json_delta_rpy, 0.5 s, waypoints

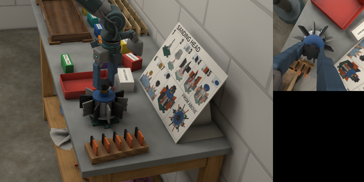R 671 -38 145, 0 -1 -100, 94 34 0, 41. Camera 292 -1296 993, 30 78 -55, 95 -31 8

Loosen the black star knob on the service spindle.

{"arm": {"position": {"x": -17.1, "y": 14.1, "z": 0.0}, "rotation": {"roll": 0.5, "pitch": 0.5, "yaw": 64.9}, "grip": 0.35}}
